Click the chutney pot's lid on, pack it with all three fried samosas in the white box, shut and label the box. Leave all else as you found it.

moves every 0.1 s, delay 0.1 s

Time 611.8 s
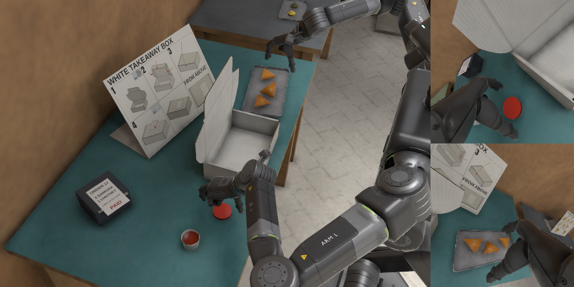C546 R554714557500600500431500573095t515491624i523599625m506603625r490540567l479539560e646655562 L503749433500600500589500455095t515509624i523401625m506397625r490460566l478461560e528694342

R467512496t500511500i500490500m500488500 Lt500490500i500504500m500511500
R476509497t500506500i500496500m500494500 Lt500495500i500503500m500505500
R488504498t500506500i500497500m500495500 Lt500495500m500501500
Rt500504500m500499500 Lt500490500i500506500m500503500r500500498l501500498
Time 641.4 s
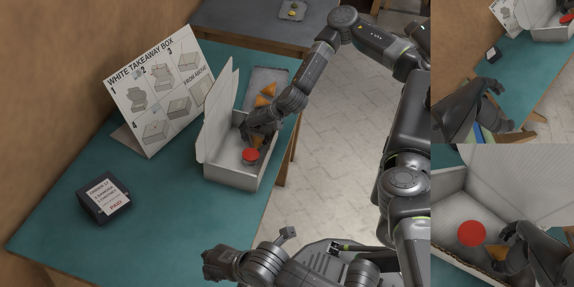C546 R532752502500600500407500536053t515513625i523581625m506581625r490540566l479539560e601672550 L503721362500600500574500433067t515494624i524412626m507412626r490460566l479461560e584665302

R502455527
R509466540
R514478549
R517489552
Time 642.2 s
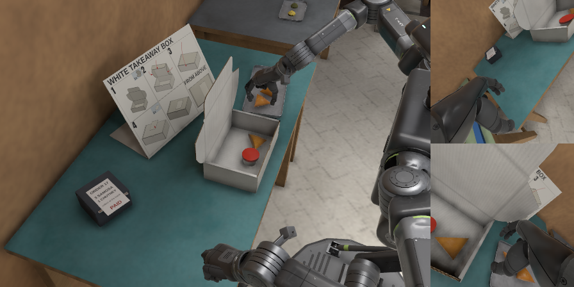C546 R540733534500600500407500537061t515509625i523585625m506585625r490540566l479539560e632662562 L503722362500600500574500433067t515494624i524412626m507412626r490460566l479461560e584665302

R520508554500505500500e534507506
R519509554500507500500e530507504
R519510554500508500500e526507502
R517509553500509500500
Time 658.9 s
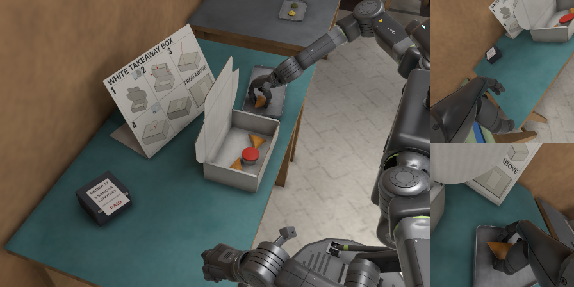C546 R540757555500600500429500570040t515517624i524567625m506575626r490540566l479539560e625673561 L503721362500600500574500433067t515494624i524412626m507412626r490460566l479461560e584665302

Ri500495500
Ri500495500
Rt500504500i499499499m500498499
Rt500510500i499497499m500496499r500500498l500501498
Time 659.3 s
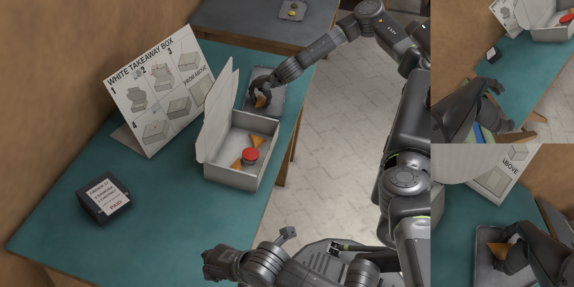C546 R540757555500600500429500570038t515516624i524563626m506575626r490540566l479539560e625673561 L503721362500600500574500433067t515494624i524412626m507412626r490460566l479461560e584665302

Rt501514498i499496498m500494498r500500497l501500497
Rt501509499i499496499m500496499l501501497
Rr500500497l501501497
Rr500500497
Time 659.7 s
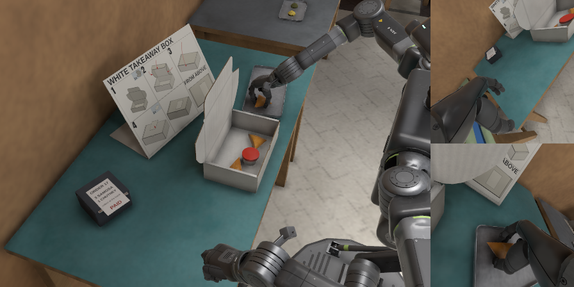C546 R540757555500600500429500570035t515519624i524564625m507574625r490540563l479539557e625674561 L503721362500600500574500433067t515494624i524412626m507412626r490460566l479461560e584665302

Rt500507499r500500497l500500498
Rr500500497l500500498
hold
Rr500501497l500501498
R500500501
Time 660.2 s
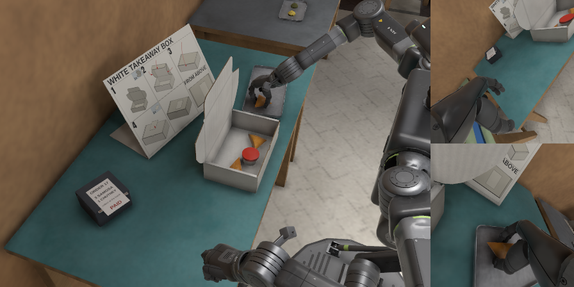C546 R540757555500600500429500570035t515519624i523564625m507573625r491540559l479540553e625674561 L503721362500600500574500433067t515494624i524412626m507412626r490460566l479461560e584665302

hold
Rr499501499l500501499
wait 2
R500490497500502500500i500496499r500501499l500500499
R499479492501503499500
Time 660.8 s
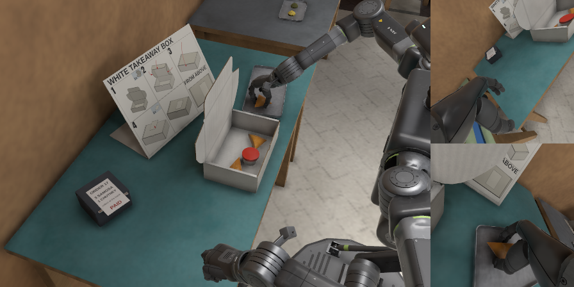C546 R540757555500600500429500570035t515519624i523564625m507573625r490542557l478542552e625674561 L503721362500600500574500433067t515494624i524412626m507412626r490460566l479461560e584665302

R497467483501506500500e494484498
R496464474500508500500e486482495
R494464467500509500500e482481493
R493466463500509499500t500509499i499495499r500501500
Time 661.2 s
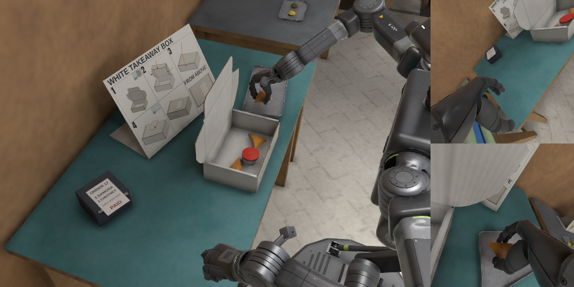C546 R538744546500600500437499577035t515519624i524564625m507573625r490542556l478542551e621667559 L503721362500600500574500433067t515494624i524412626m507412626r490460566l479461560e584665302

R490469461500510500500t501510498m499496499
R490475458499510499500t501511498i499494498m499495499
R487480456499510500500t501513498i499492498m500493499e461490479
R485486455500510500500m500493499e459491476
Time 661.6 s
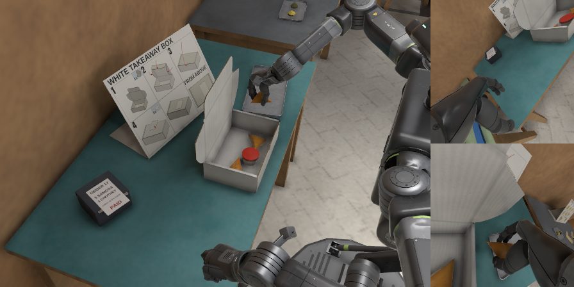C546 R534733529500600500448500585033t515520624i524563625m506573625r490543556l478542551e609662554 L503722362500600500574500433067t515494624i524412626m507412626r490460566l479461560e584664302

R482494456500511500500e455495470
R480502456500513499500
R478510458500514499500
R478518460500515500500
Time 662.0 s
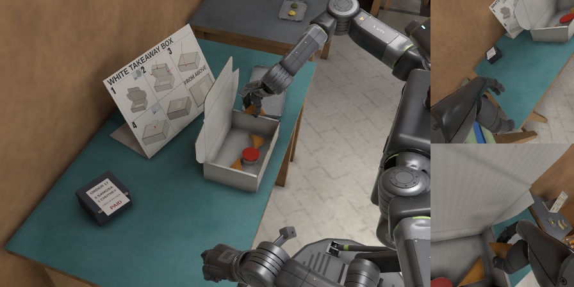C546 R527732514500600500461500592033t515519624i524563626m506572625r490543556l478542551e595661545 L503721362500600500574500433067t515494624i524412626m507412626r490460566l479461560e584665302

R478524465500515500500
R480527470500515500500e467522460
R486526480500512500500e477519469
R492520489500507501500
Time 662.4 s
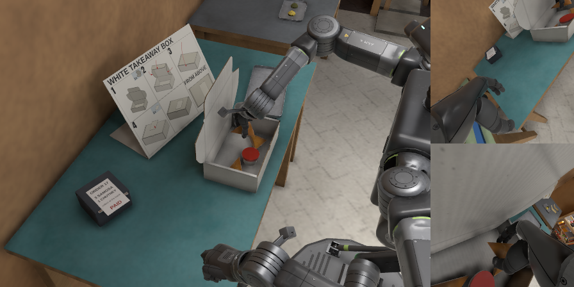C546 R518743499501600500482500598033t515519624i524563626m506572625r490543556l478542551e577671526 L503722362500600500574500433067t515494624i524412626m507412626r490460566l479461560e584665302

R497511496
Rt500509499i499495499m500497499
hold
R500499501
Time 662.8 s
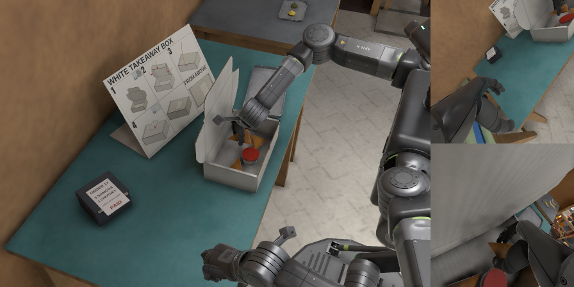C546 R517746498500600500484500599033t515519624i524563626m506572625r490543556l478542551e576673524 L503721362500600500574500433067t515494624i524412626m507412626r490460566l479461560e584665302

hold
R500504501
R500514501
R501521501499501500500
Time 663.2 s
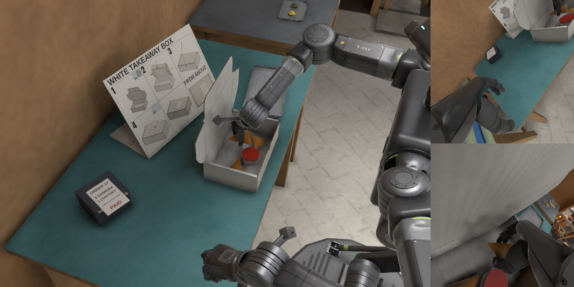C546 R517748498500600500484500599034t515519624i524563626m506573625r490543556l478542551e576674524 L503722362500600500574500433067t515494624i524412626m507412626r490460566l479461560e584665302

R501521500
R501516500
R500514501
R500510501t500505499i500497499m500498499
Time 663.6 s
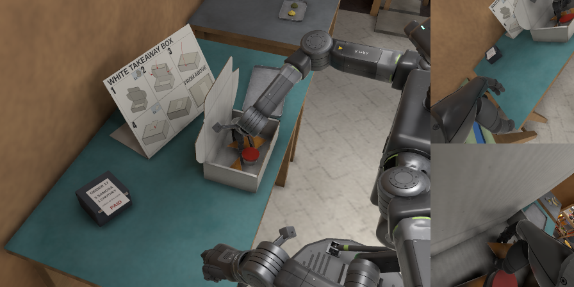C546 R517756498500600500485500599034t515519624i524563626m506573625r490543556l478542551e576680523 L503722362500600500574500433067t515494624i524412626m507412626r490460566l479461560e584665302

Rt500501500i500499500m500499500
Rt500499500i500501500m500501500
R501499501t500499500i500502500m500502500
Rt500498500i500503500m500503500
Rt500497500i500503500m500503500
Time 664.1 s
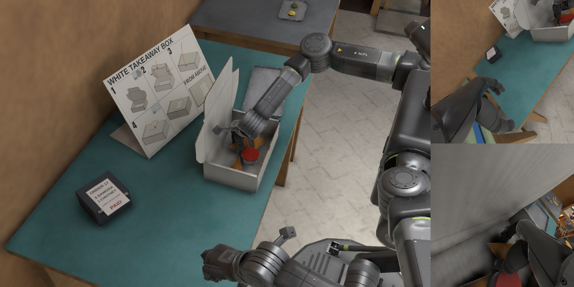C546 R517757498500600500485500599038t515517625i524565626m507574625r490543556l478542551e576681523 L503722362500600500574500433067t515494624i524412626m507412626r490460566l479461560e584665302

Rt500493500i500511500m500507500r500498503l500499503
Rt500494500i500513500m500504500r500499503
Rt500497500m500502500r500498506l501498506
Ri500505499m500499500r500500504l500499504
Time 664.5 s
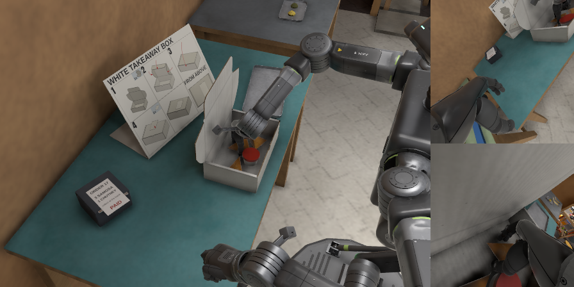C546 R517757498500600500485500599052t515511625i524576626m507580626r490542559l478541553e576681523 L503722362500600500574500433067t515494624i524412626m507412626r490460566l479461560e584665302

Rr500500502l500500503
Rr500500502l500500502
hold
Rr500500502
Rr500500502l501500501
hold
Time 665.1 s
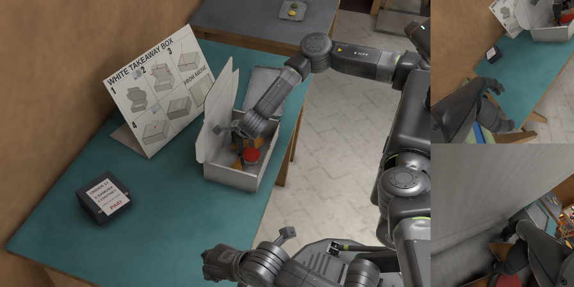C546 R517757498500600500485500599053t515511625i524579625m507579626r490541565l479539559e576681523 L503722362500600500574500433067t515494624i524412626m507412626r490460566l479461560e584665302

Rr500499501
R501498500500499500500r500499501
R503490499500497500500e500490501
R505480498501495501500
R510472496501490501500
R514469494500485500500t500501500
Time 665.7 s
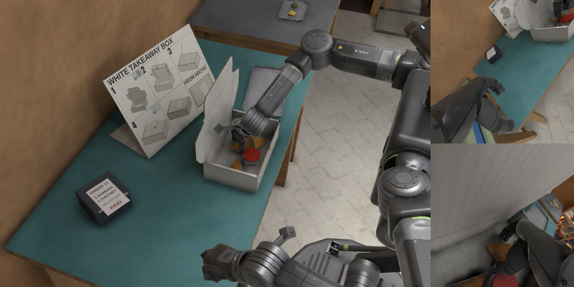C546 R518753498499600500480499598053t515511625i524579625m507579626r490540566l479540559e577675525 L503722362500600500574500433067t515494624i524412626m507412626r490460566l479461560e584665302

R518464492500481499500t500502500
R519460491500479500500e515470519
R519461491500480500500t500502500e515469516
R517465492499482500500t500502500
